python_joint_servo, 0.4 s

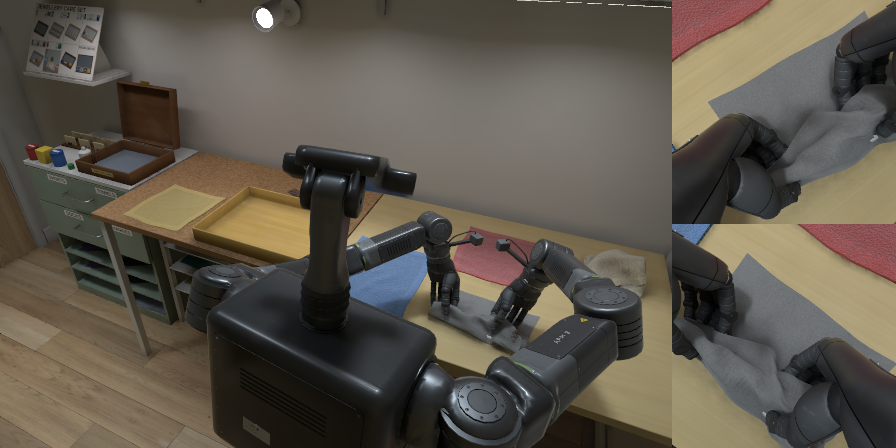R joints 98 24 -111 54 122 -72 18, 565 -144 778, -69 18 -70, 72 25 -65, 20, tips 15 26 124, 21 60 126, 4 62 125, -13 56 122, -28 58 109. L joints 71 2 -48 55 59 -94 45, 554 -30 777, -64 -29 -71, -76 10 65, 14, tips 15 -32 124, 21 -62 125, 4 -61 125, -12 -56 122, -28 -58 109. Torso joints 198. Base. Camera -337 -272 1602, 71 46 -54, 54 -84 -1
right.servo_j([1.711, 0.422, -1.936, 0.951, 2.126, -1.250, 0.319])
right.gripper.move(0.020)
right.move_thumb(0.015, 0.026, 0.124)
right.move_index(0.021, 0.060, 0.126)
right.move_middle(0.004, 0.062, 0.125)
right.move_ring(-0.013, 0.056, 0.122)
right.move_little(-0.028, 0.058, 0.109)
left.servo_j([1.237, 0.035, -0.845, 0.951, 1.029, -1.641, 0.793])
left.gripper.move(0.014)
left.move_thumb(0.015, -0.032, 0.124)
left.move_index(0.021, -0.062, 0.125)
left.move_middle(0.004, -0.061, 0.125)
left.move_ring(-0.012, -0.056, 0.122)
left.move_little(-0.028, -0.058, 0.109)
torso.move(0.198)
base.move(0.000, 0.000, 0.000)

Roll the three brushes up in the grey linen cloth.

right.servo_j([1.628, 0.221, -1.912, 0.516, 2.202, -1.543, 0.178])
right.gripper.move(0.017)
right.move_thumb(0.015, 0.028, 0.124)
right.move_index(0.021, 0.060, 0.125)
right.move_middle(0.004, 0.060, 0.125)
right.move_ring(-0.013, 0.055, 0.122)
right.move_little(-0.028, 0.057, 0.109)
left.servo_j([1.359, -0.076, -0.862, 0.554, 1.163, -1.669, 0.649])
left.move_index(0.021, -0.061, 0.125)
left.move_middle(0.004, -0.062, 0.125)
